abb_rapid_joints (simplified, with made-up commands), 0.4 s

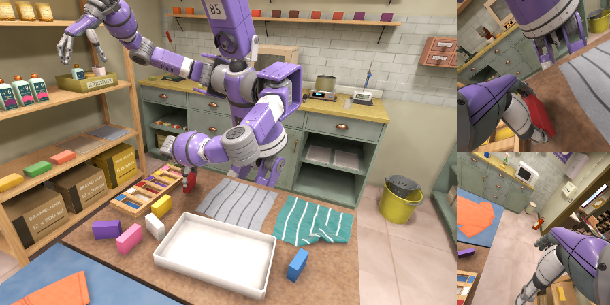R joints 132 45 -63 82 -105 102 -147, 552 -247 1318, 0 0 -100, 100 0 0, 96, tips 15 -12 123, 21 106 124, 4 106 125, -13 107 122. L joints 97 22 -104 99 110 -64 -82, 312 -21 852, 0 0 -100, 86 51 0, 74, tips 15 -3 125, 24 -92 125, 7 -92 125, -10 -42 56. Torso joints 460. Base. Camera 818 714 1449, -63 -63 -46, -72 69 4
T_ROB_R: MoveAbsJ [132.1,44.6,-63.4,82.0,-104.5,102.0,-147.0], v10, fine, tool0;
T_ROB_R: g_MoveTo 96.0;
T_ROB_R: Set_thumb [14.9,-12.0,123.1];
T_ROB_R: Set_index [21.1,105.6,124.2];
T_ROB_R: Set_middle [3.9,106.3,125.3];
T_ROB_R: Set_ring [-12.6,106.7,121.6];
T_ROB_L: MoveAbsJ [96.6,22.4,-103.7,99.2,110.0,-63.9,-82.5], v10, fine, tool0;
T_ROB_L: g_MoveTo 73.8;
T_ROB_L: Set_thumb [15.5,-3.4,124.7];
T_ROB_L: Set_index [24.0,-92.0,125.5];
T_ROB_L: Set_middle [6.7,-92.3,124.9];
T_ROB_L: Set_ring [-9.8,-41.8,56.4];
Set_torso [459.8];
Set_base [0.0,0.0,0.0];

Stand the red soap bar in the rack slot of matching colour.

T_ROB_R: MoveAbsJ [132.0,44.6,-63.4,82.1,-104.5,101.9,-147.0], v10, fine, tool0;
T_ROB_L: MoveAbsJ [101.2,24.8,-101.4,102.1,111.6,-60.1,-70.9], v150, fine, tool0;
T_ROB_L: g_MoveTo 58.8;
T_ROB_L: Set_thumb [18.2,-42.4,118.8];
T_ROB_L: Set_index [22.6,-71.7,124.9];
T_ROB_L: Set_middle [6.3,-71.9,122.0];
T_ROB_L: Set_ring [-9.8,-42.0,56.0];
Set_base [-0.2,0.1,0.0];
